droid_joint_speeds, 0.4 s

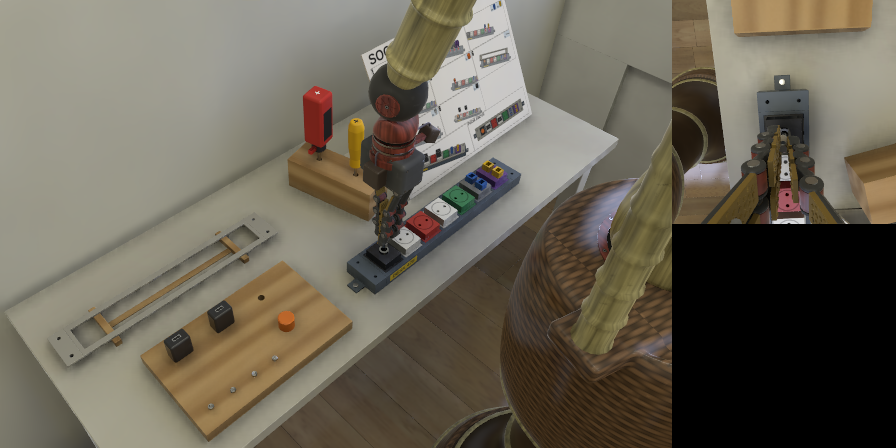R joints -37 6 48 108 -1 18 -69, 356 243 103, 1 0 -100, 96 28 1, 6. Torso joints 260. Base. Camera -268 649 879, 62 -31 -72, -44 -90 0

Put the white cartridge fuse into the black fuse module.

[0.01, 0.01, 0.01, 0.00, 0.00, -0.01, -0.01, 1.00, 0.000, 0.000, 0.000, 0.000]
